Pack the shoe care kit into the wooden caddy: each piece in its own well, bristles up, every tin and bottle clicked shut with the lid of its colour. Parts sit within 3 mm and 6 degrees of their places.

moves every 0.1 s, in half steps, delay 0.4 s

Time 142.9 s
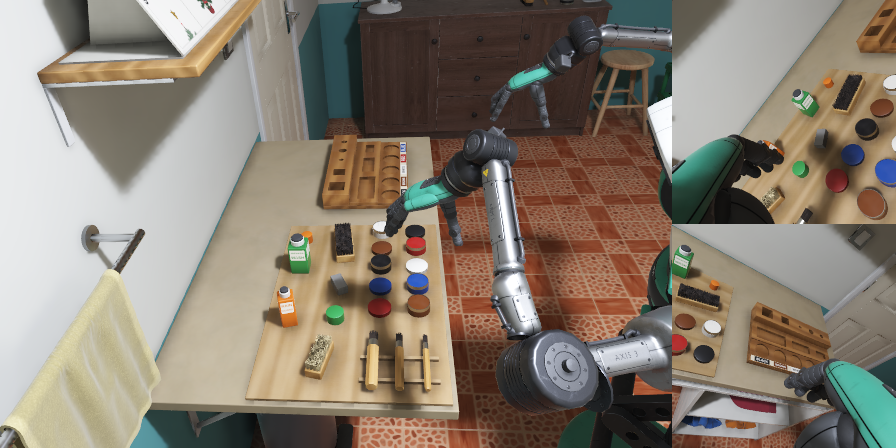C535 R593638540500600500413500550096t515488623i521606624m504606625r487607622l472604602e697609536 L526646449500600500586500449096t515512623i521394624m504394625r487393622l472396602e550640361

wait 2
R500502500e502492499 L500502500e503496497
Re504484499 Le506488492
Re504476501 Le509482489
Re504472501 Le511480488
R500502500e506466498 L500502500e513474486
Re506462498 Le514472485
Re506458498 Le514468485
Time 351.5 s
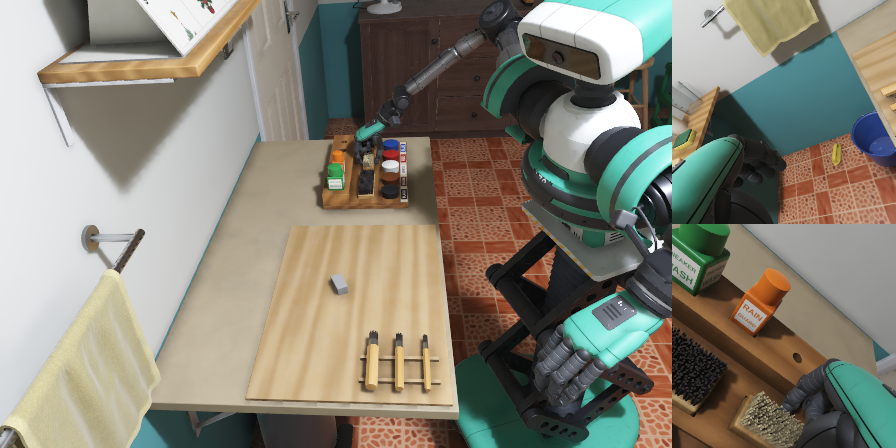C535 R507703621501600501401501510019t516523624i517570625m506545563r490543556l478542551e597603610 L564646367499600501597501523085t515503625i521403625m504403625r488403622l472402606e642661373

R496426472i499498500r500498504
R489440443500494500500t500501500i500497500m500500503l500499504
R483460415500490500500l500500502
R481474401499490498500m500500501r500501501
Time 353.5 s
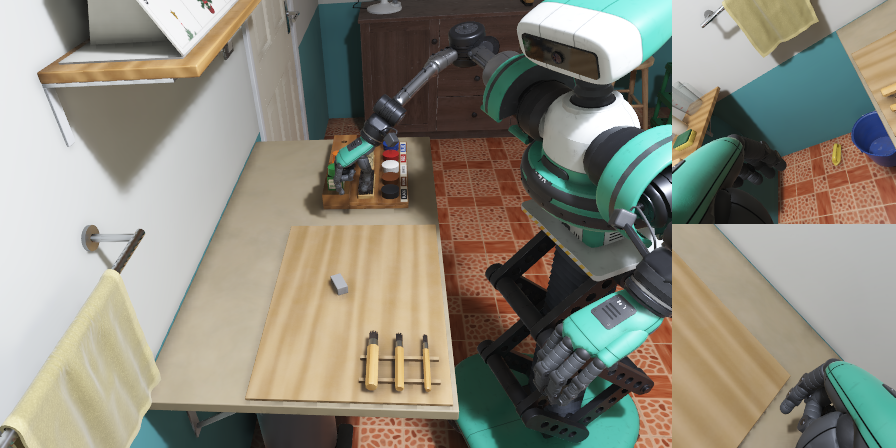C535 R492682540500600501401500484027t515518624i515576625m506544574r490540566l478539559e569623609 L564646367499600501597501523085t515503625i521403625m504403625r488403622l472402606e642661373

R481532401501490502500
R483534401501492502500
R482534403498492501500
R483532407498492501500
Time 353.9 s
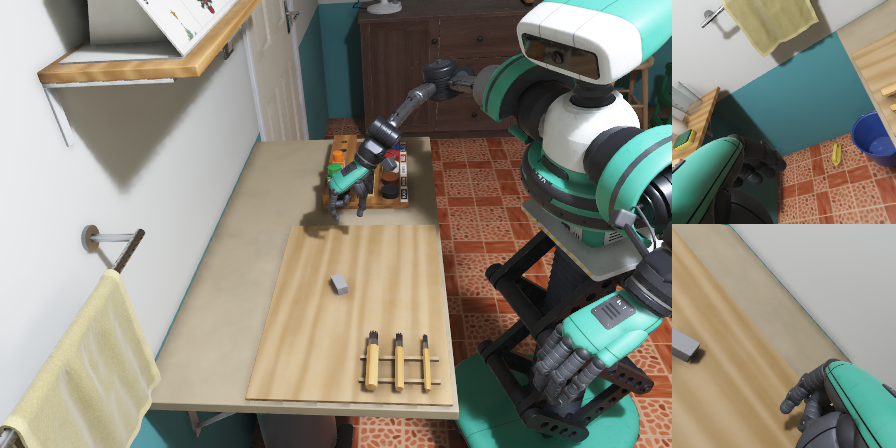C535 R488688519501600501403501477027t515518624i515576625m506544574r490540566l478539559e553641598 L563646367499600500597501523085t515503625i521403625m504403625r488403622l472402606e642661373

R485530415501492502500
R488524431501492502500e471520444
R490516451
R495508476498498501500
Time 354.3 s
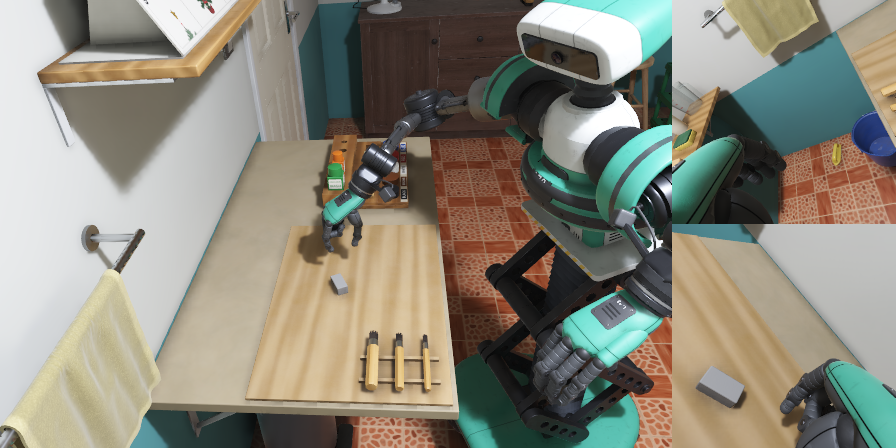C535 R484695498501600500404501470027t515518624i515576625m506544574r490540566l478539559e542654582 L563646367499600500597501523085t515503625i521403625m504403625r488403622l472402606e642661373

hold
hold
R500498500
R500500500t500502500i500498500
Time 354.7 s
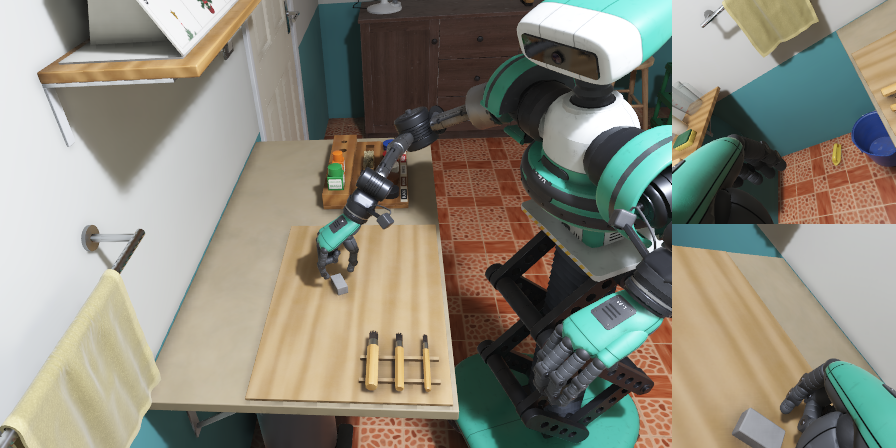C535 R482700485500600501406500466027t515518624i515576625m506544574r490540566l478539559e537657573 L563646367499600501597501523085t515503625i521403625m504403625r488403622l472402606e642661373

R500508500t500505499i500494499r500500499
R498518501t500502500i500498500r500501500
R498522501t500506499i500494499m500500499r500500499
R501520502501500502500t500499501i500502501m500500501r500500501
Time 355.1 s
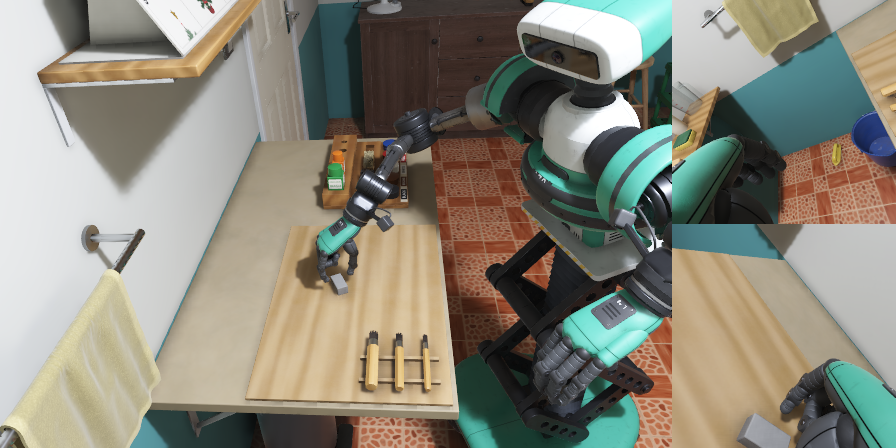C535 R482700484500600500406500466027t515518624i515576625m506544574r490540566l478539559e537657573 L564646367499600501597501523085t515503625i521403625m504403625r488403622l472402606e642661373

Rm500500501
Rm500500501
R500500500i500501500
hold
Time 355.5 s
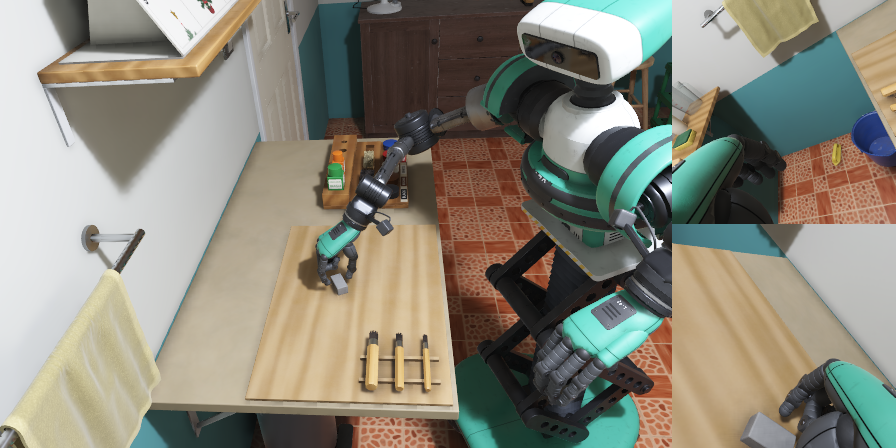C535 R482703484500600501406500466020t515522624i515571625m506544574r490540566l478539559e538658573 L564646367499600501597501523085t515503625i521403625m504403625r488403622l472402606e642661373

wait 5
Rt500507500i500494500
hold
Ri500494500
Rt500505500i500494500
Rt500505500i500494500
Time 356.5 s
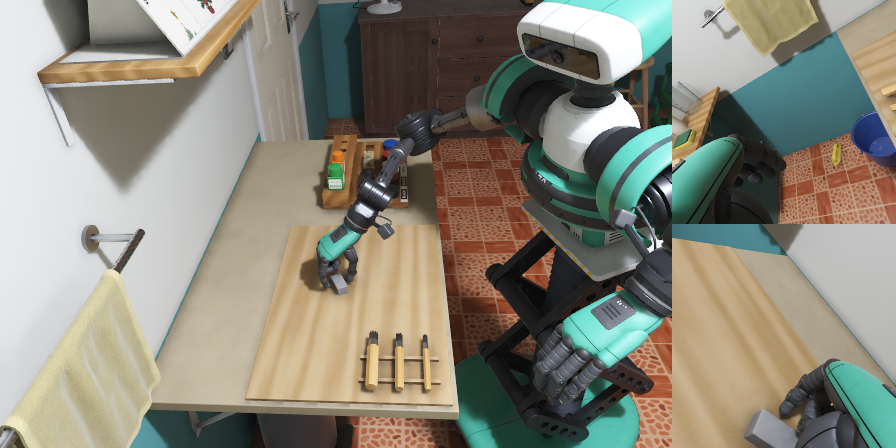C535 R482704484499600501406499466024t515520625i515574626m506543575r490540566l478539559e538659573 L564646367499600501597501523085t515503625i521403625m504403625r488403622l472402606e642661373

Rt500505500i500493500
Rt500505498i500494498m500500499r500500499
Rt501513496i502486496m500500497r500500497l500500498
Rt502521492i504480492
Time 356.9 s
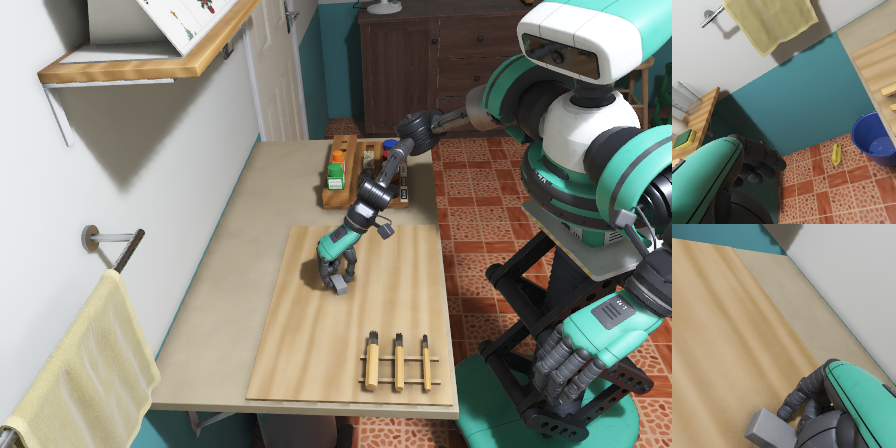C535 R482704484499600501406499466013t515527625i515567626m506543575r490540566l478539559e538659573 L564646367499600501597501523085t515503625i521403625m504403625r488403622l472402606e642661373

Rt502523492i504479492m500500497r500500497l501500497
R502490506500502500500i503478492m500500497r500500497
R505476517m500500497r500500497l501501498
R508468541501504502500m500500497r500500497l501501498
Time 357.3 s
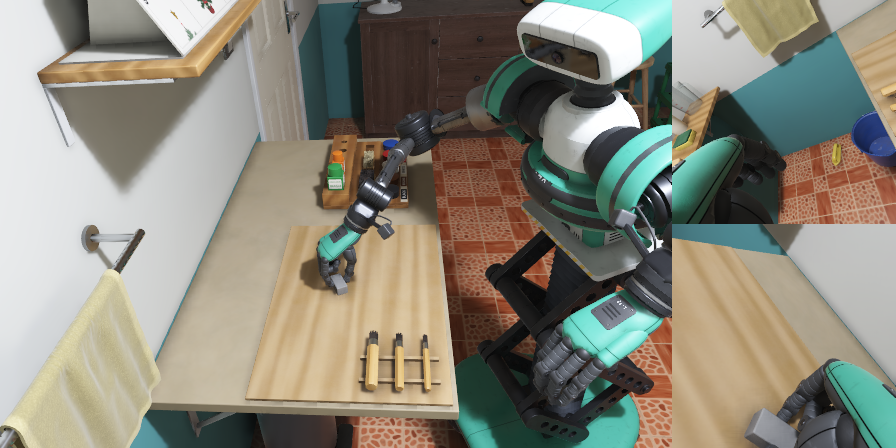C535 R482704484499600501406499466010t515529624i516564626m506544572r490540564l478540558e538659573 L563646367499600501597501523085t515503625i521403625m504403625r488403622l472402606e642661373

R513468571501506502500m500500497r500500497l500500498
R518470595501506502500m500500497l500500498
R519468605501508502500m500500497r500501497l500500498
R520470604502508501500
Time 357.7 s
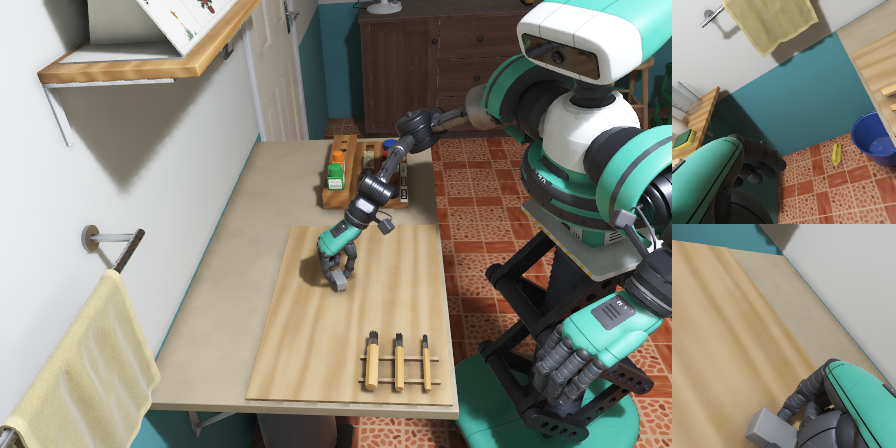C535 R483700489498600501405499468010t515529624i515564625m507544569r490540561l479540555e539657577 L563646367499600501597501523085t515503625i521403625m504403625r488403622l472402606e642661373

R520470604502508501500m500500497l500501498
R519470605502508501500
R517470606502508501500m500501498r499501499
R519472605501508502500
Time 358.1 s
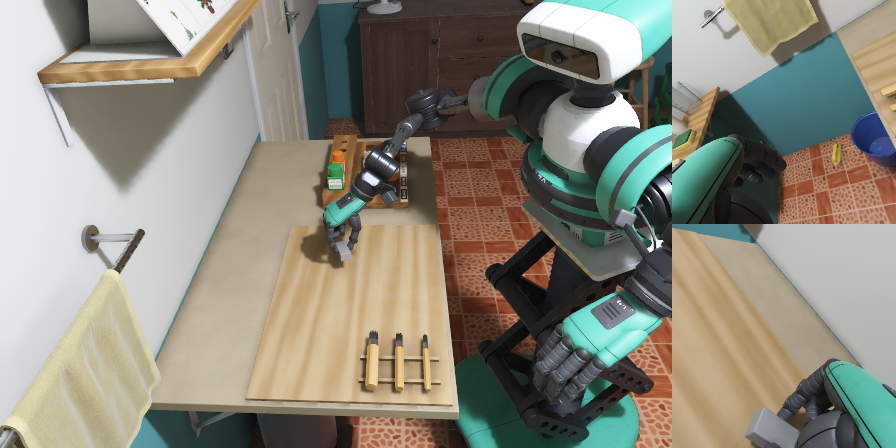C535 R486694510497600501404497473010t515529624i515564625m507544565r491541558l479540553e550647594 L564646367499600501597501523085t515503625i521403625m504403625r488403622l472402606e642661373

R519474607501508502500
R519476607503508503500r500502499l500501499
R519480607503508503500e581408512
R519484607501510502500e583420505
